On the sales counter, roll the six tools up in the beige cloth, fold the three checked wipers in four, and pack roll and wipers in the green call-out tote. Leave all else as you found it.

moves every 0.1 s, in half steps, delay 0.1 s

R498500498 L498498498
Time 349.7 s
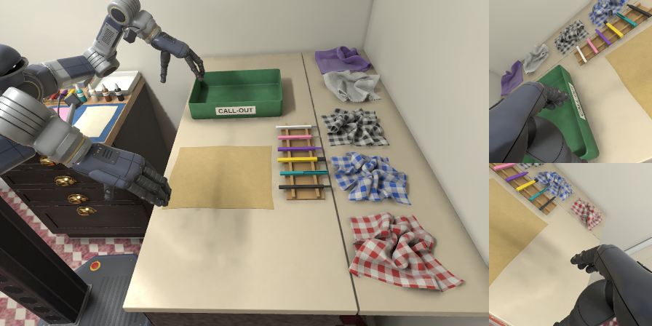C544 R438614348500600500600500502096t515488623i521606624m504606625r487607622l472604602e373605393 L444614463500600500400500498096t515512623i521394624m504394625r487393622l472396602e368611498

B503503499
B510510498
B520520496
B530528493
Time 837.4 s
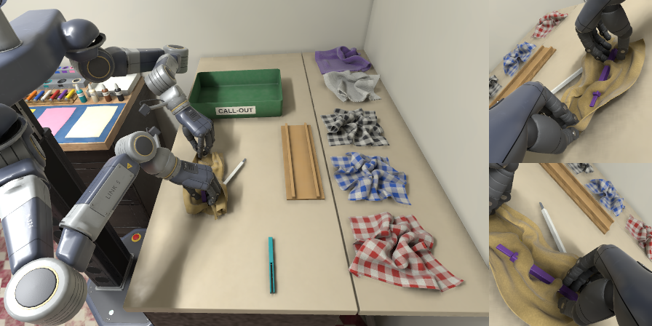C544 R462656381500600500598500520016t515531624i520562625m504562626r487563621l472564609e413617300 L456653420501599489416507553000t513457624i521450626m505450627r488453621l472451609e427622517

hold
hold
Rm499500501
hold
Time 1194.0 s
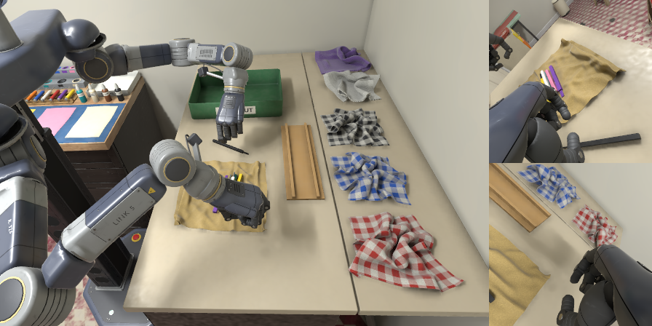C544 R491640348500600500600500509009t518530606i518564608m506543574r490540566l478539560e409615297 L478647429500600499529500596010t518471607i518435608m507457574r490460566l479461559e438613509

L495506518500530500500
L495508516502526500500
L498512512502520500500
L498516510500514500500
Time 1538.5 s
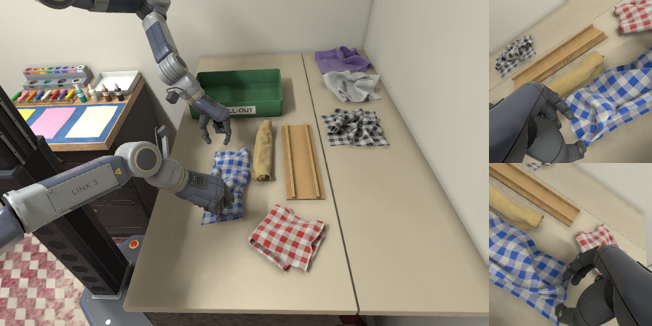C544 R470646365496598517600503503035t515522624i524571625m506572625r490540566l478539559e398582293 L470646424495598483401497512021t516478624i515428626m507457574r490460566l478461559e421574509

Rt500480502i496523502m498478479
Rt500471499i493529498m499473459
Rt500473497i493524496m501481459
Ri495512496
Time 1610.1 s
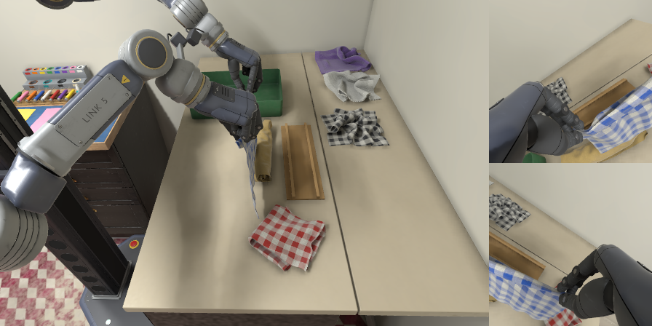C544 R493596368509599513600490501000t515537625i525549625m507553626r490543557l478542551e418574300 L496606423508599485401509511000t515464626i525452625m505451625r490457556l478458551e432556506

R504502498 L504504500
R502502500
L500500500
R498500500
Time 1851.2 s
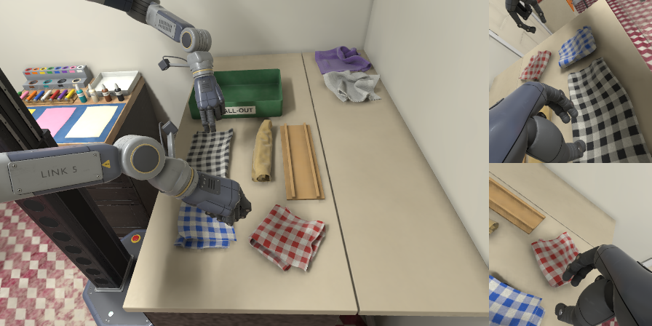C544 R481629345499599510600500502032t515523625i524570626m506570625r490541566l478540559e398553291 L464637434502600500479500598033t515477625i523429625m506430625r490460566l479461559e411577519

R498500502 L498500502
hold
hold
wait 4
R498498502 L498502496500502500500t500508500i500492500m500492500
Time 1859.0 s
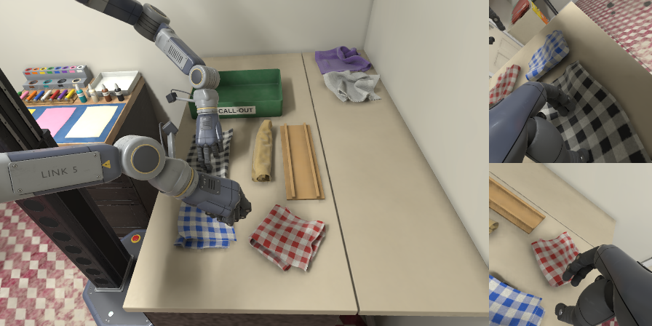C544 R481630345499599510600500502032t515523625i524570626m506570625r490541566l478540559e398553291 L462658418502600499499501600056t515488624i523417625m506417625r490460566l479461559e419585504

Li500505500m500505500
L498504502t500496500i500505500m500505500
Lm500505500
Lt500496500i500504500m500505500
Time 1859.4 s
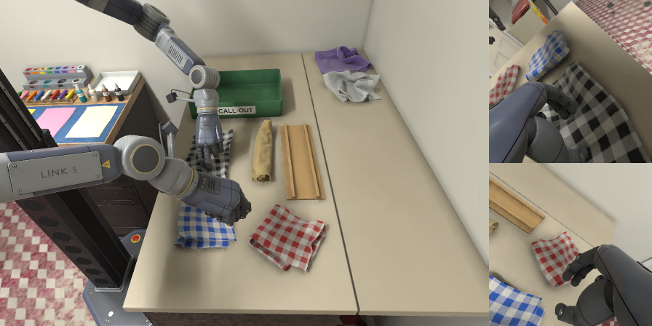C544 R481630345499599510600500502032t515523625i524570626m506570625r490541566l478540559e398553291 L462658418502600499499501600046t515485624i523423625m506424625r490460566l479461559e419585504

Lt500496500i500504500m500505500
L496506502i500504500m500505500
Lt501496500i500504500m500505500
Lt501495500i500504500m500505500
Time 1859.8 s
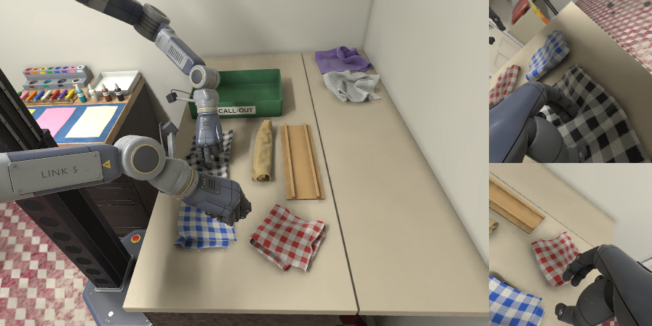C544 R481630345499599510600500502032t515523625i524570626m506570625r490541566l478540559e398553291 L462658418502600499499501600039t514483624i523428625m506430625r490460566l479461559e419585504

L498504502i500504500m500505500
Lt501495500i500504500m500505500
Lt501495500i500504500m500505500
Li500504500m500505500
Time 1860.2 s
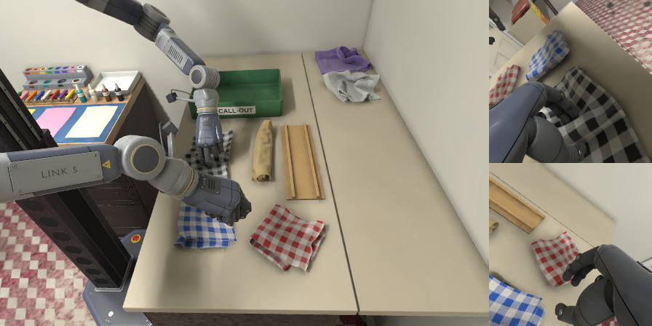C544 R481630345499599510600500502032t515523625i524570626m506570625r490541566l478540559e398553291 L462657418502600499499501600031t515480624i523432625m506435625r490460566l479461559e419585504

Lt500495500i500504500m500505500
Lt500495500i500504500m500505500
Lt500495500i500504500m500505500
L498506502t500495500i500504500m500505500
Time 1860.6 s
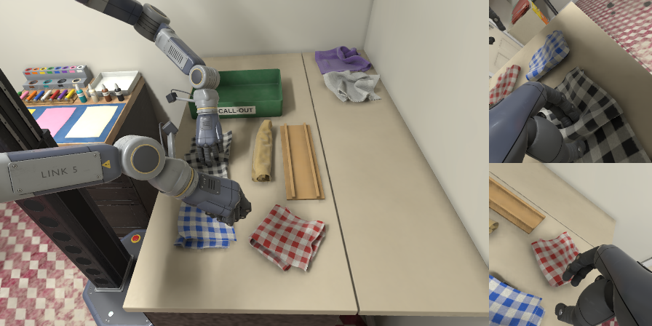C544 R481630345499599510600500502032t515523625i524570626m506570625r490541566l478540559e398553291 L462657418502600499499501600023t515476624i523437625m506440625r490460566l479461559e419585504

Lt501495500i500504500m500505500
Lt501494500i500504500m500506500
Lt501494500i501504500m500506500
L496504502t501494500i501504501m500506500
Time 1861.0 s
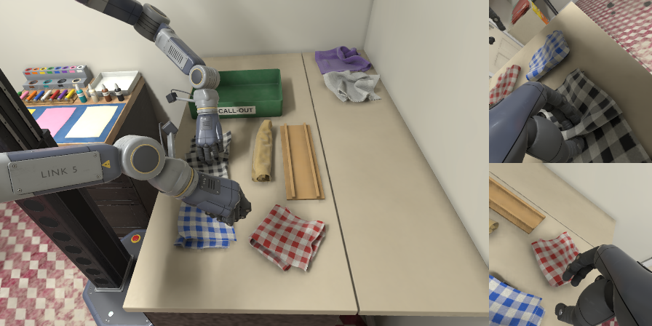C544 R481630345499599510600500502032t515523625i524570626m506570625r490541566l478540559e398553291 L462657418502600499499501600014t514472624i523442625m506446626r490460566l479461559e419585504

Lt500493500i500504501m500506500
Lt500493499i500505500
Lt500492499i500507499
L498506504t500492499i500507498
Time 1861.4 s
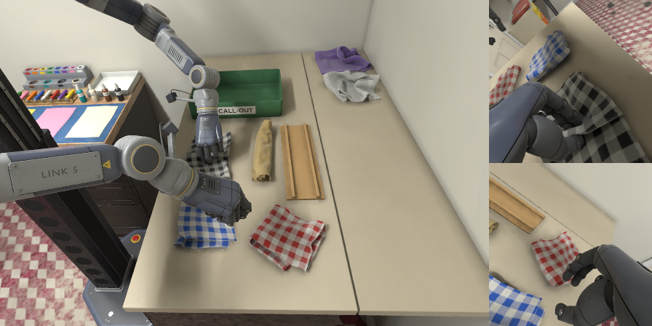C544 R481630345499599510600500502032t515523625i524570626m506570625r490541566l478540559e398553291 L462657418502600499499501600005t515468625i524447626m507451626r490460566l479461559e419585504

Lt501491498i499504499m499504498
Lt502484495i498505498m499507496r500500497l500500498
Lt503478492i497508497m498510494
Lr500500497l501500497
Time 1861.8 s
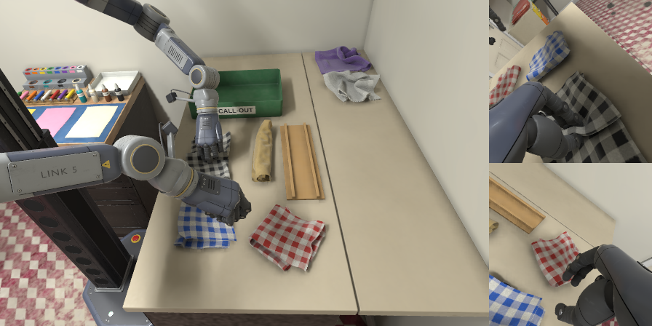C544 R481630345499599510600500502032t515523625i524570626m506570625r490541566l478540559e398553291 L462657418502600499499501600000t514466625i524451625m507451626r490460564l479461558e419585504

Lr500500497
L498504504r500500497l501499498
Ll500500498
L498506504r500500497l500500498
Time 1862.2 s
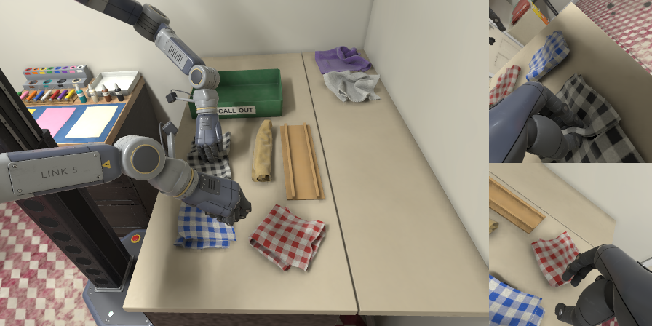C544 R481630345499599510600500502032t515523625i524570626m506570625r490541566l478540559e398553291 L462657418502600499499501600000t514465625i524451625m503453625r490460561l479460555e419585504

Ll500500498
Lr500499497l500499498
Ll500499498
Ll500499498
Lr500499499
Ll500499499
Lr499499499
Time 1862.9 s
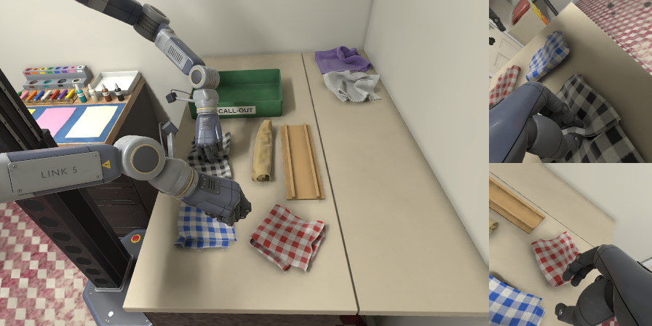C544 R481630345499599510600500502032t515523625i524570626m506570625r490541566l478540559e398553291 L462657418502600499499501600000t514465625i524451625m503453625r490458557l478458551e419585504

Lr499499499
hold
Lr500499499
L498504504
hold
hold
L498506504
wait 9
L498500502
L498502504
L500500504
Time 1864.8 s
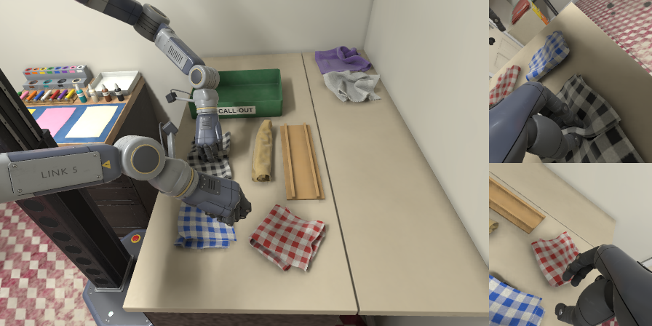C544 R481630345499599510600500502032t515523625i524570626m506570625r490541566l478540559e398553291 L462657418502600499499501600000t514465625i524451625m503453625r490457556l478458551e419585504

L498498504
L498494502
L498490502
L498488502
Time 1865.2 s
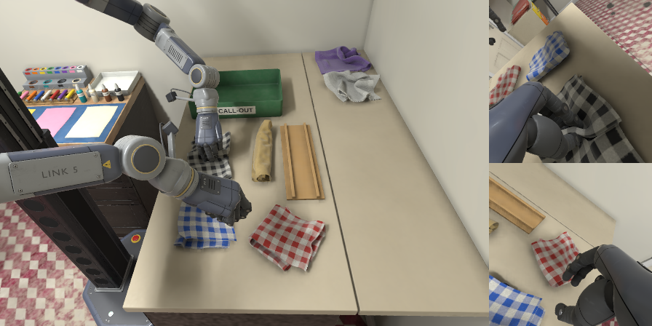C544 R481630345499599510600500502032t515523625i524570626m506570625r490541566l478540559e398553291 L462657418502600499499501600000t514465625i524451625m503453625r490457556l478458551e419585504

L498488502
L498488500
L498488500
L498488500500502500500
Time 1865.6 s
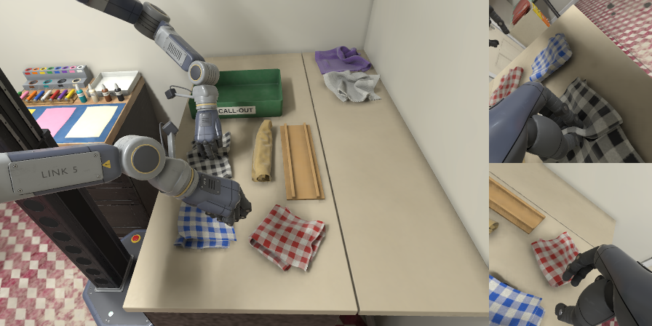C544 R481630345499599510600500502032t515523625i524570626m506570625r490541566l478540559e398553291 L462654418502600499499501600000t514465624i524451625m503453625r490457556l478458551e419584505

L498486502
L498482500
L498478500
L498474500
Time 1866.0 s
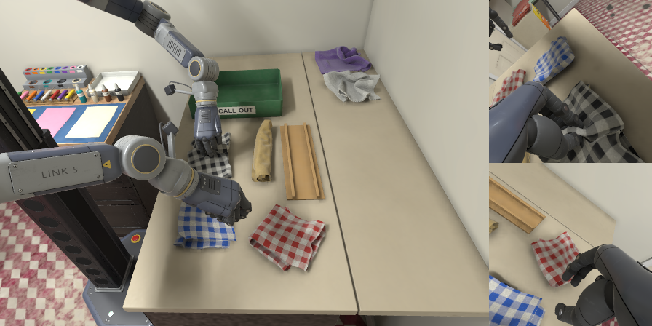C544 R481630345499599510600500502032t515523625i524570626m506570625r490541566l478540559e398553291 L462651418502600499500501600000t514465624i524451625m503453625r490457556l478458551e419583506

L498474500
L498472500500500502500e512484504
L498470500e514482505
L498468500
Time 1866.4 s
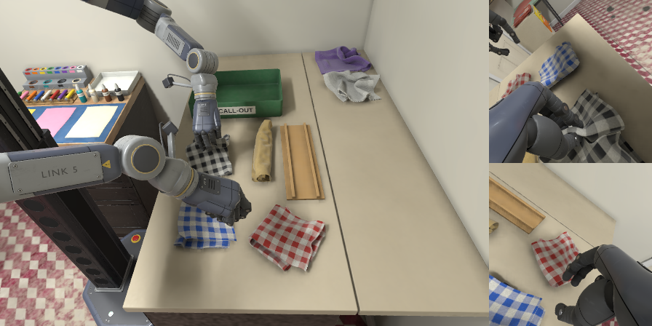C544 R481630345499599510600500502032t515523625i524570626m506570625r490541566l478540559e398553291 L462645418501600499500501600000t514465624i524451625m503453625r490457556l478458551e421581507

L498468500500502500500
L498470500
L496470498
L498470498
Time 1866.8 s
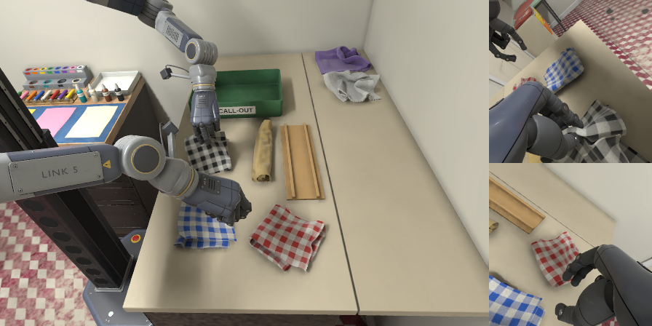C544 R481630345499599510600500502032t515523625i524570626m506570625r490541566l478540559e398553291 L462638417501600499501501600000t514465624i524451625m503453625r490457556l478458551e423578508

L498470500502500502500
L498468500
L498468498
L498472496500502500500e514482501
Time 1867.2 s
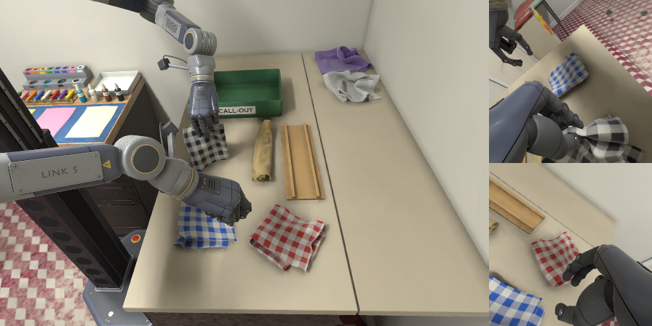C544 R481630345499599510600500502032t515523625i524570626m506570625r490541566l478540559e398553291 L462630417500600500501500600000t514465624i524451625m503453625r490457556l478458551e425574509

L498474494
L496478490
L497480486500502500500
L497484480
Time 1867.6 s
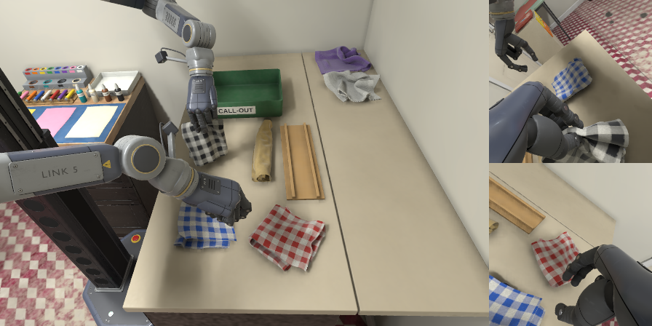C544 R481630345499599510600500502032t515523625i524570626m506570625r490541566l478540559e398553291 L462626415500600500502500600000t514465624i524451625m503453625r490457556l478458551e427572509

L497486476
L497488474500502500500
L497490474
L497490474500502500500
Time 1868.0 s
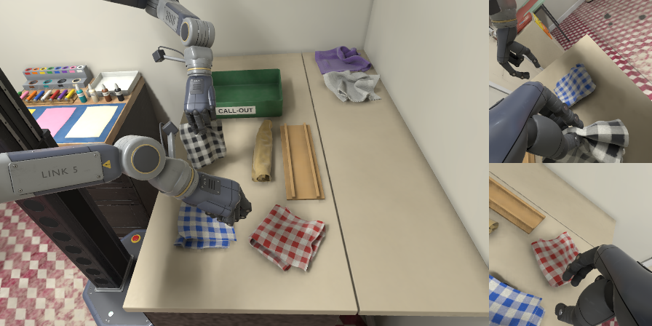C544 R481630345499599510600500502032t515523625i524570626m506570625r490541566l478540559e398553291 L461623408499600500504500600000t514465624i524451625m503453625r490457556l478458551e432570504

L497490476
L497492480
L497494486
L496494490
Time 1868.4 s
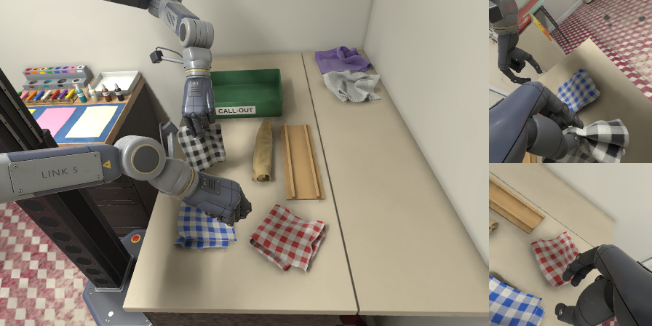C544 R481630345499599510600500502032t515523625i524570626m506570625r490541566l478540559e398553291 L461621404499600501504499600000t514465624i524451625m503453625r490457556l478458551e434570501

L498496494498502500500
Le506494496
hold
hold
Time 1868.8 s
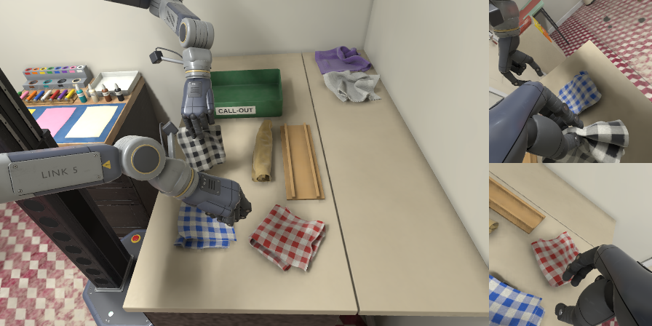C544 R481630345499599510600500502032t515523625i524570626m506570625r490541566l478540559e398553291 L461621402499600500505500600000t514465624i524451625m503453625r490457556l478458551e436569500

hold
hold
hold
L498498504
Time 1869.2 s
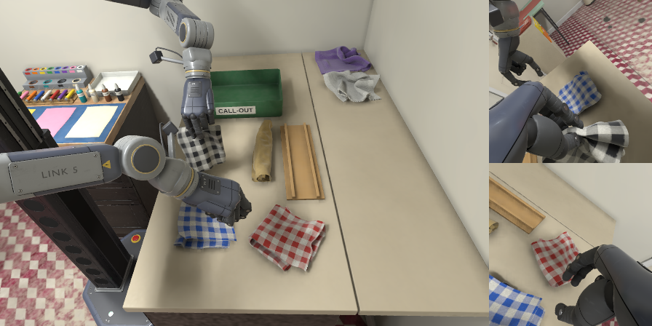C544 R481630345499599510600500502032t515523625i524570626m506570625r490541566l478540559e398553291 L461621402499600500505500600000t514465624i524451625m503453625r490457556l478458551e436569500

hold
hold
hold
hold
hold
